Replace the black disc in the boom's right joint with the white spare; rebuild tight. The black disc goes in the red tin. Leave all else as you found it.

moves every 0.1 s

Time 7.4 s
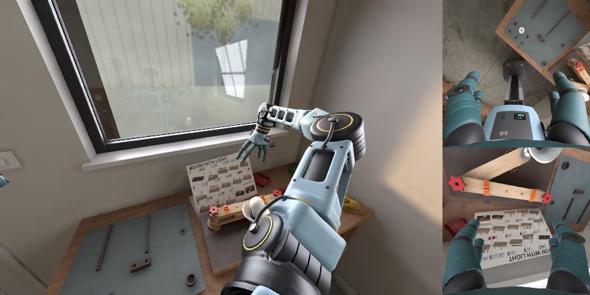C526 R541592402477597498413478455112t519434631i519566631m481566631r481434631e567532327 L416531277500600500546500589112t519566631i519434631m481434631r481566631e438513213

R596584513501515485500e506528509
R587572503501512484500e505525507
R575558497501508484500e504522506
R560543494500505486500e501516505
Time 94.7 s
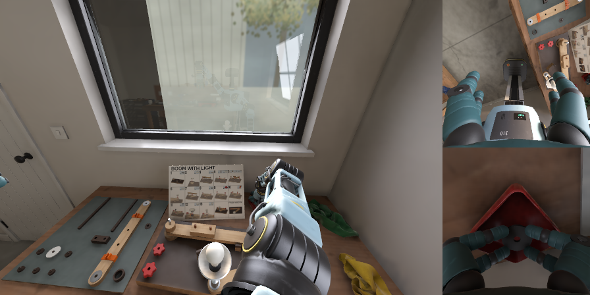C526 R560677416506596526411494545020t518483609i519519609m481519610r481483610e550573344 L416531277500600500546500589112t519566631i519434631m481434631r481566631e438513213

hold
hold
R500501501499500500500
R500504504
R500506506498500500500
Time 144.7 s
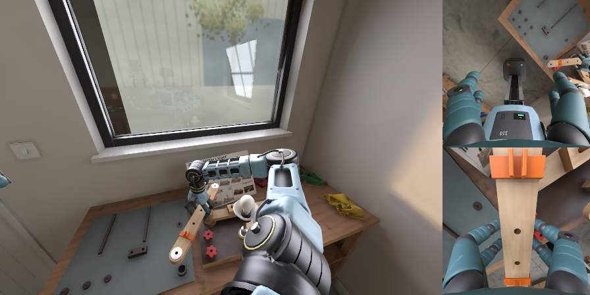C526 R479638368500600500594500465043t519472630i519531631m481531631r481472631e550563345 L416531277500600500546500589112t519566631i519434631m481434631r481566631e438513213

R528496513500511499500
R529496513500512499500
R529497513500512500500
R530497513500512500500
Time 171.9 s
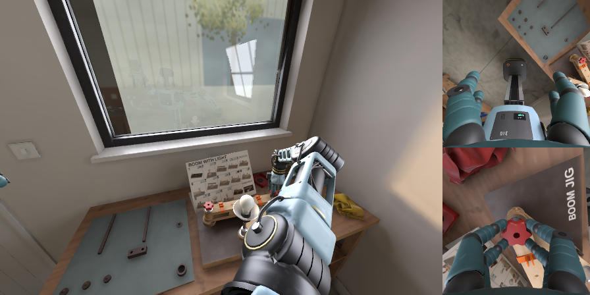C526 R573643403500600500480500402026t519480631i519522631m481521631r481480631e565550336 L416531277500600500546500589112t519566631i519434631m481434631r481566631e438513213

R500499498500568500500
R500498498500569500500
R500498497500567500500
R500498498500558500500
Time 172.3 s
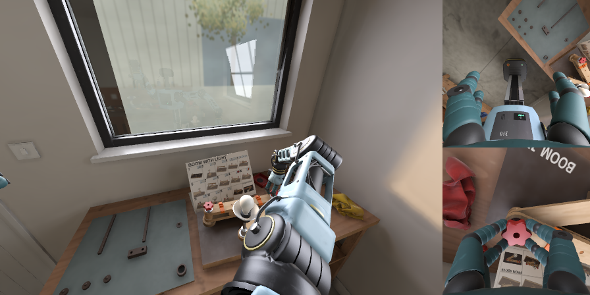C526 R573643403500600500416500446026t519479631i519521631m481521631r481480631e563550336 L416531277500600500546500589112t519566631i519434631m481434631r481566631e437513213

R499498498500545500500
R499498498500528500500
hold
hold
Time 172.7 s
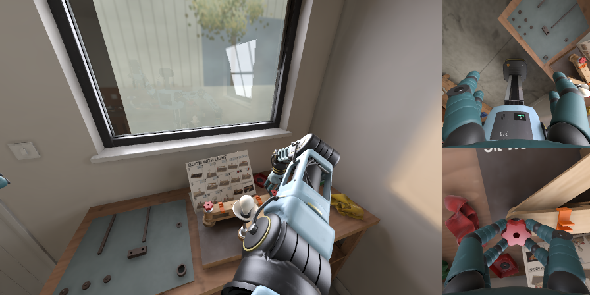C526 R573643403500600500401500484026t519479631i519521631m481521631r481480631e562549337 L416531277500600500546500589112t519566631i519434631m481434631r481566631e437513213

hold
hold
R499499497t500507498i500490497m500491498r500509498
R499497497t500502499i500497499m500497499r500503499
R499487497t500499500i500501500m500501500r500499500
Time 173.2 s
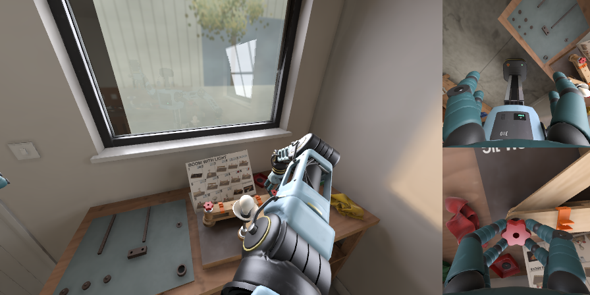C526 R573643403500600500401500485027t519478631i519521631m481521631r481478631e562549337 L415531277500600500546500589112t519566631i519434631m481434631r481566631e437513213

R498476498501498501500t500497500i500503500m500503500r500497500
R497473498503487500500t500496500i500506500m500506500r500496500
R495478499505473499500t500490500i500511500m500511500r500489500
R494486499507460498500i500509500m500509500r500491500
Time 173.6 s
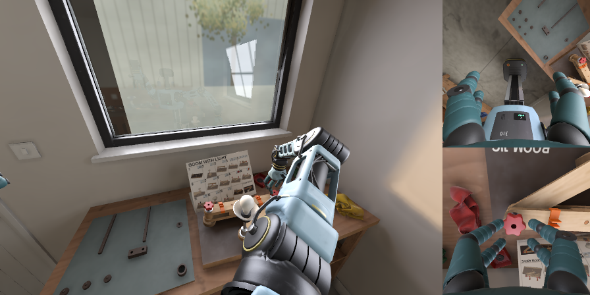C526 R572635403501600504406502467042t519471631i519529631m481529631r481472631e565544334 L416531277500600500546500589112t519566631i519434631m481434631r481566631e438513213

R494492500507453497500
R494495500508449495500e512495488
R493496500508448494500
R492496499509448493500
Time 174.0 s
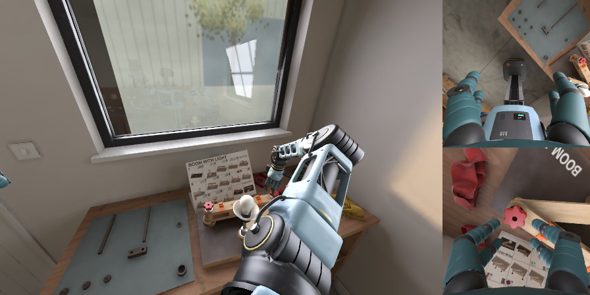C526 R569634404501599514440512421049t519467631i519532631m481532631r481468631e568541330 L416531277500600500546500589112t519566631i519434631m481434631r481566631e438513213

R491496499509448492500
R491497499509449490500
R491497499508450489500
R493498499507456489500
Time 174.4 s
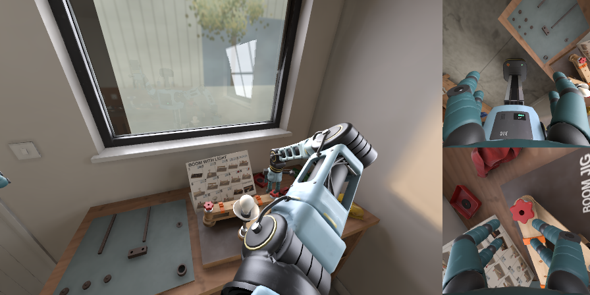C526 R566633405502597524497524403049t519467631i519533631m481532631r481468631e571539326 L416531277500600500546500589112t519566631i519434631m481434631r481566631e438513213

R494498500506464490500
R497498499504477494500
R498499498502489497500
hold
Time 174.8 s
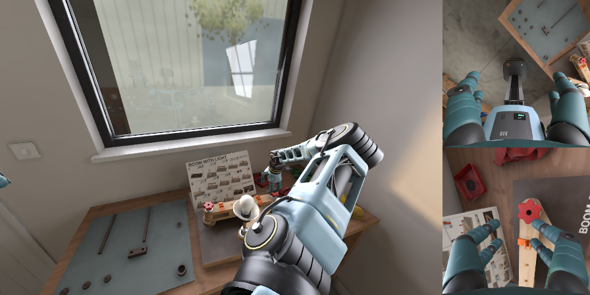C526 R565632405502596529524528407049t519467631i519533631m481532631r481468631e572538325 L416531277500600500546500589112t519566631i519434631m481434631r481566631e438513213

hold
R501499499
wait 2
Rt500504501i500499501m500500501r500500501
Rt500520504i500494504m500494504r500506505
Rt500539501i500486508m500486508r500514508
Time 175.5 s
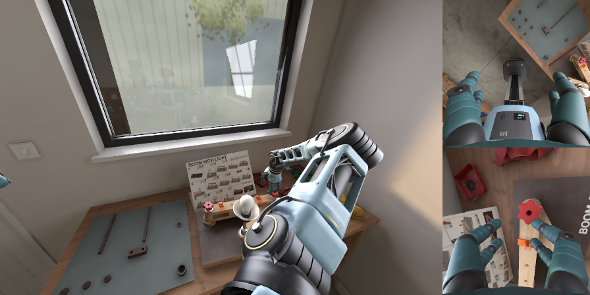C526 R565632405502596529524528407043t519472633i519532632m481532632r481468632e572538325 L416531277500600500546500589112t519566631i519434631m481434631r481566631e438513213

Rt500554491i500482508m500481508r500519507
Rt500550483i500484505m500484505
Rt500532485
Rt500522485i500489500m500495500r500505500
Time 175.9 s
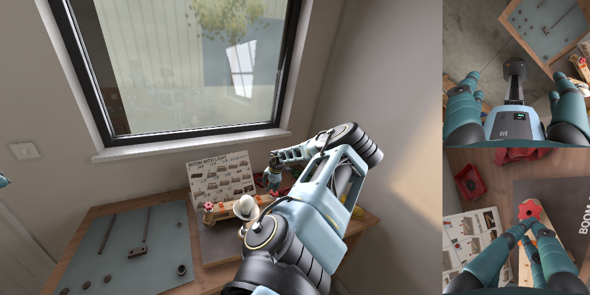C526 R565632405502596529524528407000t519519629i519529641m481515640r481485640e572538325 L416531277500600500546500589112t519566631i519434631m481434631r481566631e438513213

Rt499512491i500491500
Rt496506494i500482495m500497495r500502495
Rt489492500i500481483m500498484r500504484
Rt486483502i500481470m500500470r500501471
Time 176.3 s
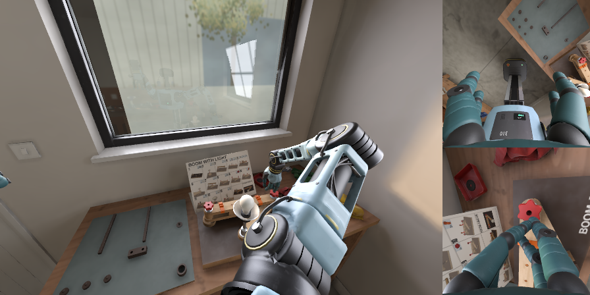C526 R565632405502596529524528407000t515517629i519526639m481510636r481490635e572538325 L416531277500600500546500589112t519566631i519434631m481434631r481566631e438513213

Rt487483502i500488468m500502473r500498471
Rt494490501i500495479m500504481r500496479
Rt496495500i500500488m500503492
Rt498499500i500501495m500504497
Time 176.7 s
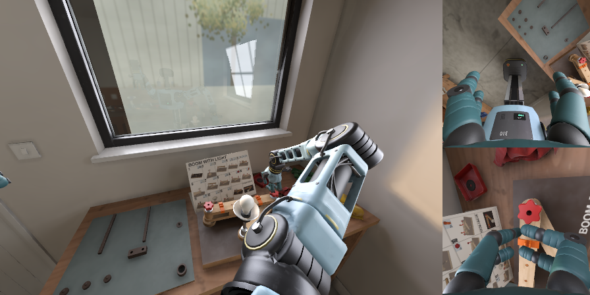C526 R565632405502596529524528407000t503502631i519514610m481512609r481488607e572538325 L416531277500600500546500589112t519566631i519434631m481434631r481566631e438513213

Ri500500496m500501497r500499498
R500505498i500500497m500500497
R500515498t499500500m500499497
R501524498i500499499e499515509
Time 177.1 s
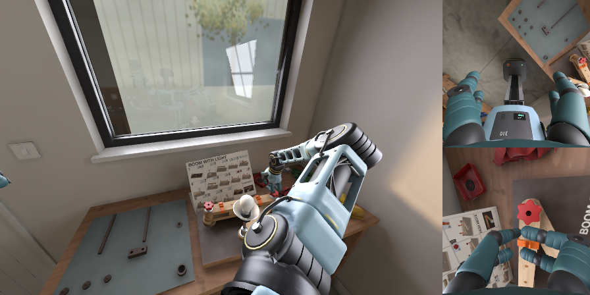C526 R565634405502596529524527407000t502501631i519514606m481513606r481488605e572538325 L416531277500600500546500589112t519566631i519434631m481434631r481566631e438513213

R502527498t499500501
R507522502
R515513508
R523505511
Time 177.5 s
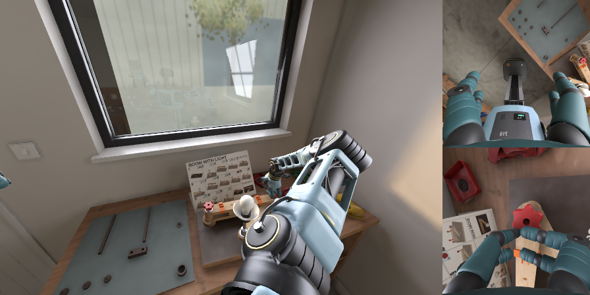C526 R567642406501596529524527407000t501501632i519513606m481512605r481488605e571544328 L416532277500600500546500589112t519566631i519434631m481434631r481566631e437513213

R530501508
R532501499
R531500489
R523499479
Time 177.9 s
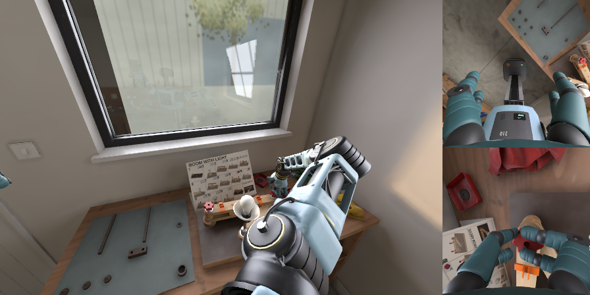C526 R577643407501596529524528407000t501497633i519513606m481512605r481488605e573547327 L416531277500600500546500589112t519566631i519434631m481434631r481566631e438513212

R512498471
R499498470t500504498
R486498472t500505498
R476499480t500504498
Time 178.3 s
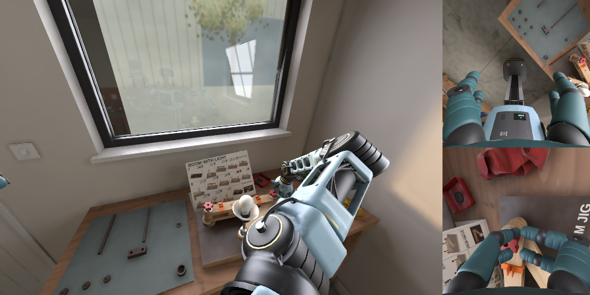C526 R578643399502596529524528407000t502501632i519513606m481512605r481488605e575542323 L415531277500600500546500589112t519566631i519434631m481434631r481566631e437513213

R470499489
R469500501t499500499
R473500512e491505512
R482500521
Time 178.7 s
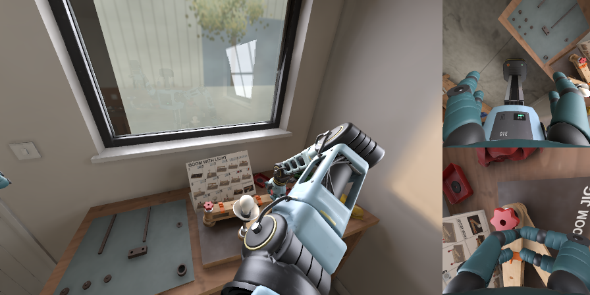C526 R569643398502596529524528407000t502506630i519513606m481512605r481488605e572538326 L416531277500600500546500589112t519566631i519434631m481434631r481566631e438513214

R493500526t499497501
R506500527t499496502
R518500524t499494502
R528500516t499494502
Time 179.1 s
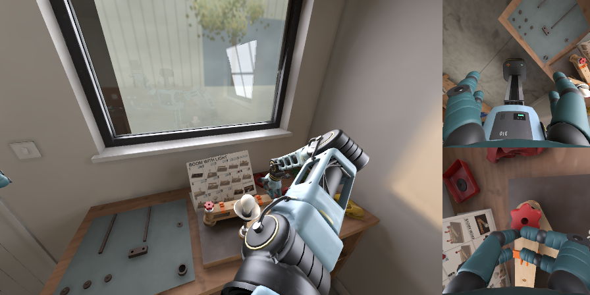C526 R568643407501596528524527407000t501502632i519513606m481512605r481488605e571544329 L416531278500600500546500589112t519566631i519434631m481434631r481566631e439513214

R535500505t499496501
R533499492t499499501
R527498481t499500500
R515498474t499502499
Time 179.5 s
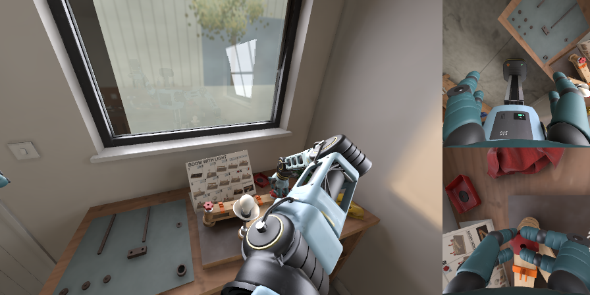C526 R578643406501596529524528407002t501495634i519513606m481512605r481488605e573546327 L416531277500600500546500589112t519566631i519434631m481434631r481566631e437513213

R503498471t500505498
R490499472t499505498
R479500475
R470499484t498505497
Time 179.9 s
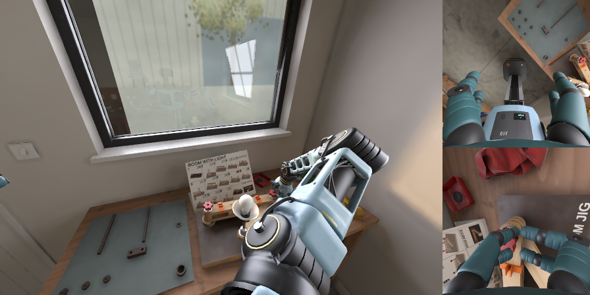C526 R576643398502596529524528407000t502500633i519513606m481512605r481488605e573540323 L415531277500600500546500589112t519566631i519434631m481434631r481566631e437513213

R467499496t498503498e491494507
R470500508
R477501518t499499500
R489501524t499497501
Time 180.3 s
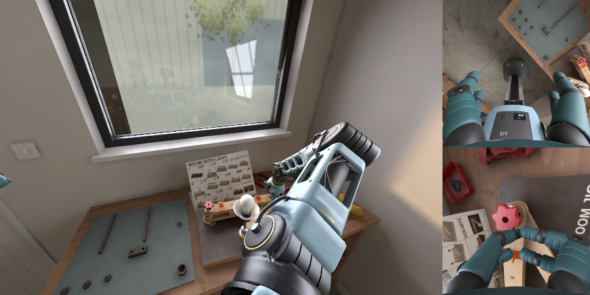C526 R568643399502596529524527407000t501505630i519513606m481512605r481488605e571538327 L416531278500600500546500589112t519566631i519434631m481434631r481566631e438513214

R501500527
R514500525t499495502
R525500519t499495501
R532500509t499496501
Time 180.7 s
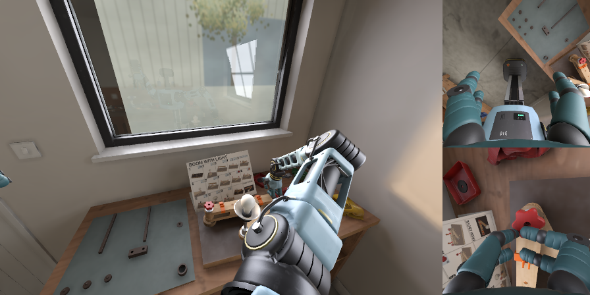C526 R570643407501596528524527407000t501499633i519513606m481512605r481488605e571544330 L416531277500600500546500589112t519566631i519434631m481434631r481566631e439513214

R534499497
R529499486t499502499
R521498476
R508499471t499504498
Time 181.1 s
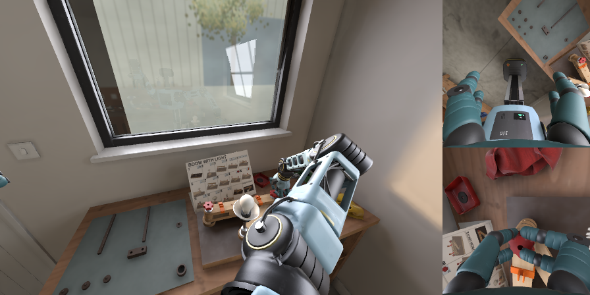C526 R578644405502596529524528407001t501496634i519513606m481512605r481488605e572545327 L416531277500600500546500589112t519566631i519434631m481434631r481566631e437513213

R495499470t499505498
R483499474t499506497
R473499481t499505497
R469499492
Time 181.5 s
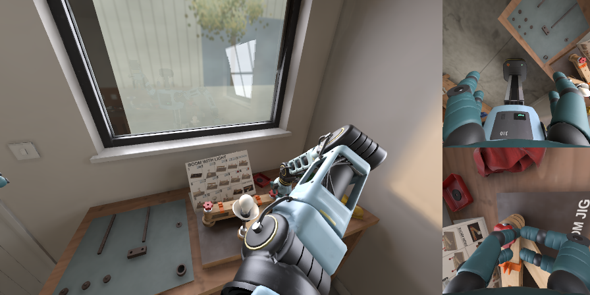C526 R575643397502596529524528407000t501503631i519513606m481512605r481488605e572538324 L415531277500600500546500589112t519566631i519434631m481434631r481566631e437513214

R469500503e490498510
R475500514t499500500e492507512
R483501522
R496500526t498498501
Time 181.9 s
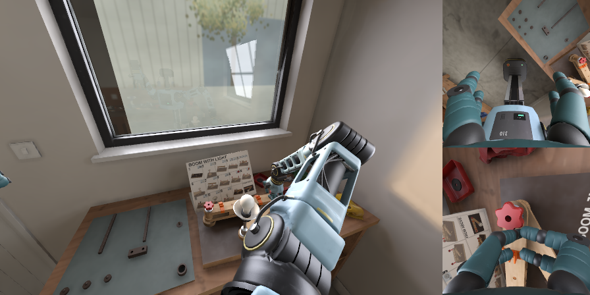C526 R567643400502596529524527407000t502507629i519513606m481512605r481488605e570539328 L416531278500600500546500589112t519566631i519434631m481434631r481566631e438513214

R508500526t498495502
R521500522
R530500514t499495502
R534500502t499496501
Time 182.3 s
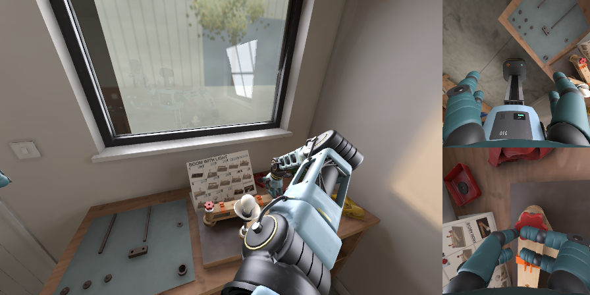C526 R571644408502596528524527407000t501499633i519513606m481512605r481488605e570545330 L416531277500600500546500589112t519566631i519434631m481434631r481566631e439513214

R532499490t499498500
R525498479t499499500
R514498472t499501499
R501499470t499503498
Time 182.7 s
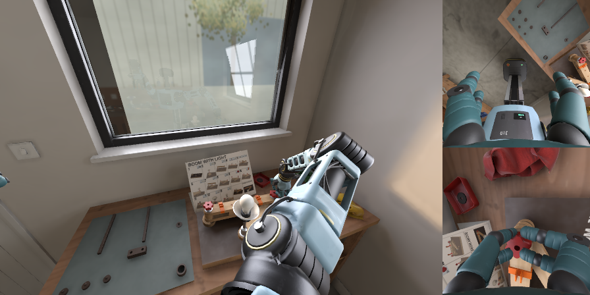C526 R579644404502596529524528407004t501493635i519513606m481512605r481488605e572544327 L416531277500600500546500589112t519566631i519434631m481434631r481566631e437513213

R487500472t499506498
R483500476t499506497
R486499481t498506497
R495492485
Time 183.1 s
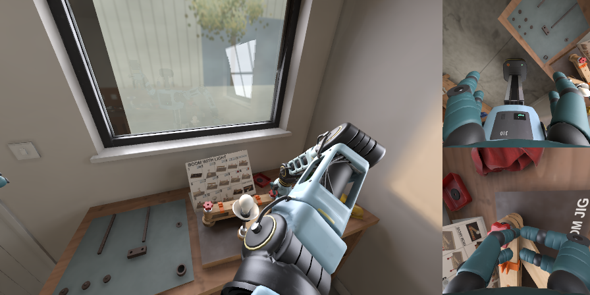C526 R575644396502596529524528407000t501501632i519513606m481512605r481488605e572538325 L415531277500600500546500589112t519566631i519434631m481434631r481566631e437513214

R501479487
R504475490t500499500
R504481492
hold
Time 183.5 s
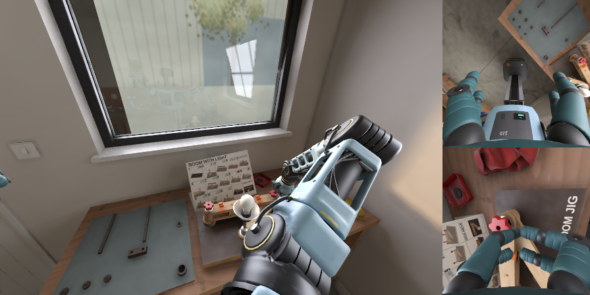C526 R576638393502596529524528407000t501501632i519513606m481512605r481488605e573532320 L416531277500600500546500589112t519566631i519434631m481434631r481566631e438513214

R500496498
hold
hold
R479499500e493496506
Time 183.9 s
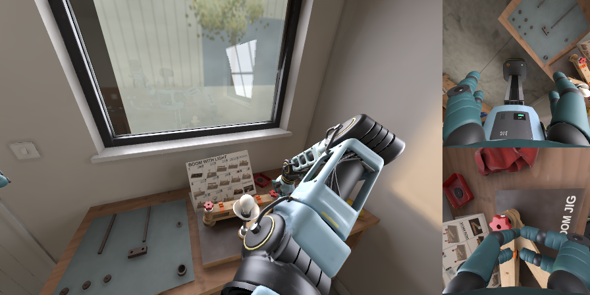C526 R576637392502596529524528407000t501501632i519513606m481512605r481488605e573532320 L416531277500600500546500589112t519566631i519434631m481434631r481566631e438513214

R457498500e482490514
R440498501e473486520
R434498500
R433499499
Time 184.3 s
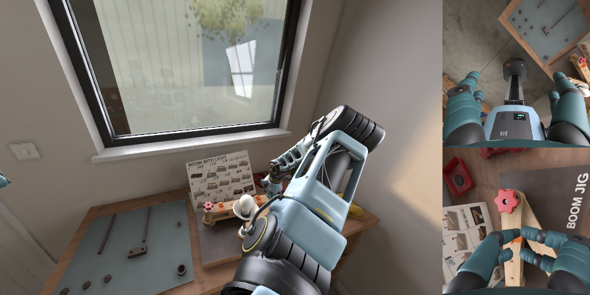C526 R560636393502596529524528407000t501501632i519513606m481512605r481488605e565528325 L416531277500600500546500589112t519566631i519434631m481434631r481566631e437513214

R433499499
R435499497
R435498496
R435498494e470498515
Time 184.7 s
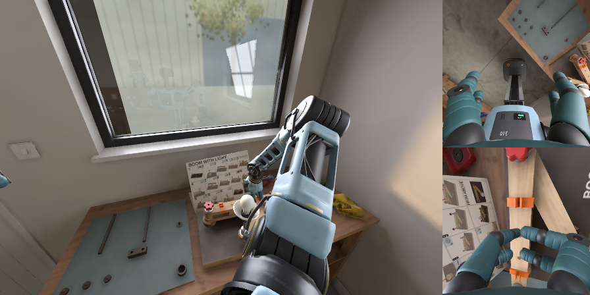C526 R537636393502596529524527407000t501501632i519513606m481512605r481488605e553524331 L416531277500600500546500589112t519566631i519434631m481434631r481566631e438513213

R435498493e473501514
R435498492
R436498491
R437498489
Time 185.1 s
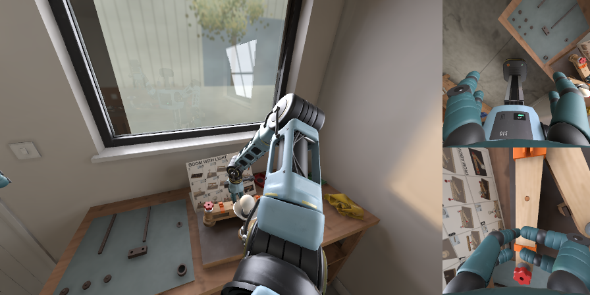C526 R515636391502596529524527407000t501501632i519513606m481512605r481488605e544524336 L416531277500600500546500589112t519566631i519434631m481434631r481566631e438513213

R437498488
R437498486
R437498485
R438498485
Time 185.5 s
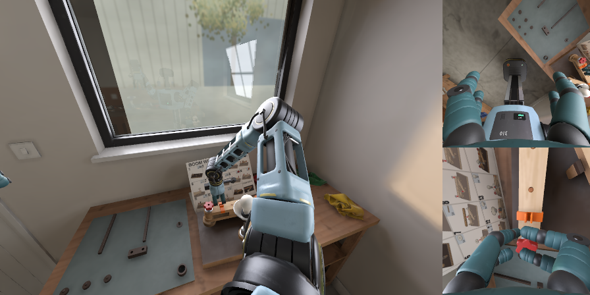C526 R494635387502596529524527407000t501501632i519513606m481512605r481488605e535527340 L416531277500600500546500589112t519566631i519434631m481434631r481566631e438513213

R442498485
R459498488
R478499492
hold
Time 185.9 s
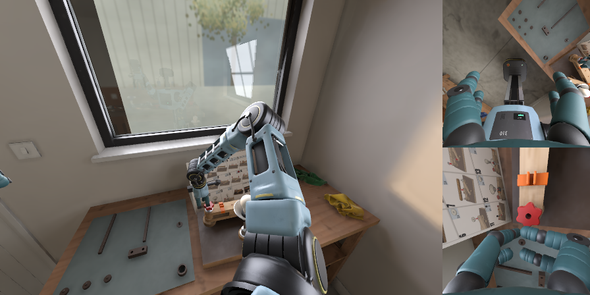C526 R479635384503596529524527407000t501501632i519513606m481512605r481488605e528530343 L416531277500600500546500589112t519566631i519434631m481434631r481566631e439513213

hold
hold
hold
hold
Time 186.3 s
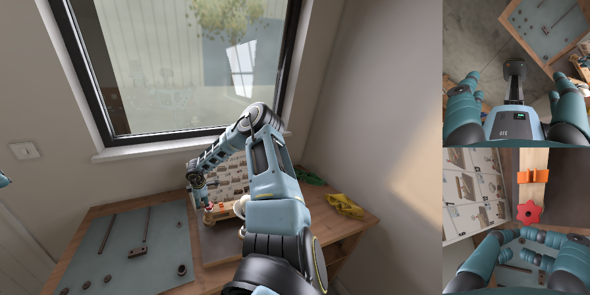C526 R478635384502596529524528407000t501501632i519513606m481512605r481488605e527530343 L416531277500600500546500589112t519566631i519434631m481434631r481566631e438513213

R500504499
R501511499
R502517498
R505520499
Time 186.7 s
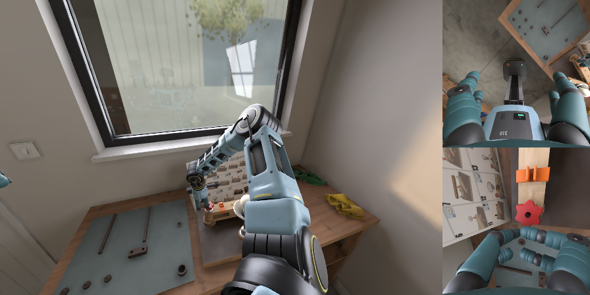C526 R478638384502596529524527407000t501501632i519513606m481512605r481488605e526532344 L416531277500600500546500589112t519566631i519434631m481434631r481566631e438513213

R512515505e497508504
R520508510
R527502510
R532501504
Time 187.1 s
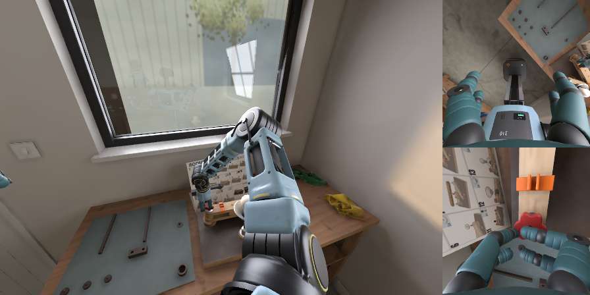C526 R483642386501596529524528407000t501498633i519513606m481512605r481488605e528533344 L416531277500600500546500589112t519566631i519434631m481434631r481566631e439513213

R532500493
R528500483t500503499
R517499474t500504499
R505499470
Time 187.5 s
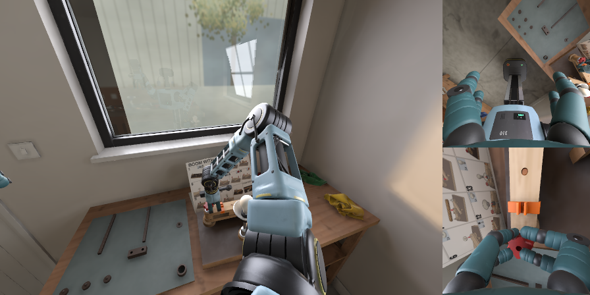C526 R492643383501596529524528407000t501498633i519513606m481512605r481488605e531529342 L416531277500600500546500589112t519566631i519434631m481434631r481566631e438512213

R491499471t500505498
R480499476t499505498
R472499485
R469499495
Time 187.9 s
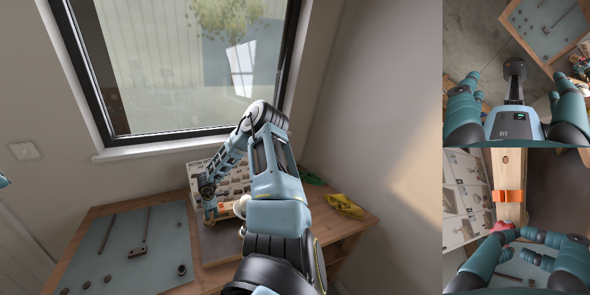C526 R487643375502596529524528407000t502504631i519513606m481512605r481488605e528529342 L416531277500600500546500589112t519566631i519434631m481434631r481566631e438513213

R472500507t498499500e485511506
R478500516
R489500524t499498500
R500499527t499497501
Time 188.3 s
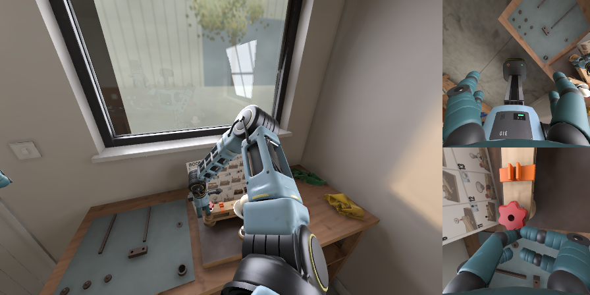C526 R479643380502596529524527407000t501507630i519513606m481512605r481488605e525532344 L416531278500600500546500589112t519566631i519434631m481434631r481566631e438513214

R513500525t499496501
R524500520t499495502
R533500510t499496501
R535500498t500497500
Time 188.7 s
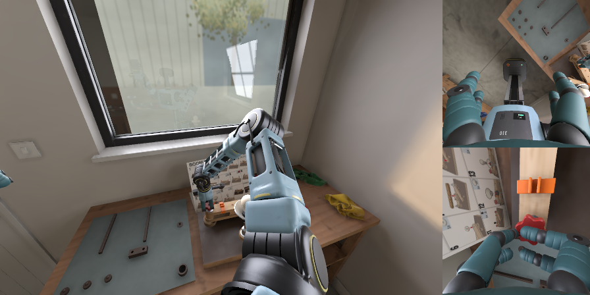C526 R485643387501596528523527407000t501498633i519513606m481512605r481488605e530534344 L417531277500600500546500589112t519566631i519434631m481434631r481566631e439513213

R530499486t500498500
R521498477t500501499
R508498472t500502499
R497499470500500499500
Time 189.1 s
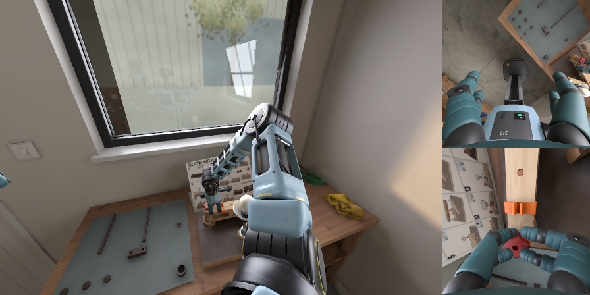C526 R492643382501596529524528407002t502495634i519513606m481512605r481488605e532529342 L416531277500600500546500589112t519566631i519434631m481434631r481566631e438513213

R485500474t499506498
R475500480t498506497e485503503
R468499491
R467499502t497499499
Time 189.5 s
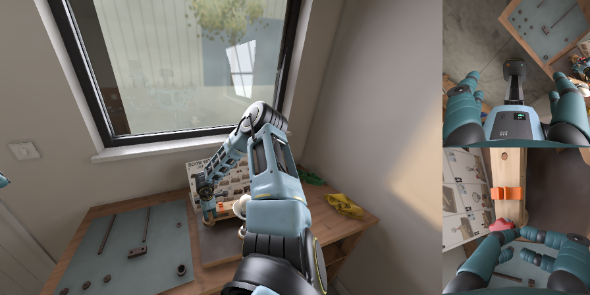C526 R486643375502596529524528407000t502504631i519513606m481512605r481488605e527529343 L416531277500600500546500589112t519566631i519434631m481434631r481566631e437513214

R474500514t498499500
R484500522t498498500
R497500526t498497501
R509500526t498495502
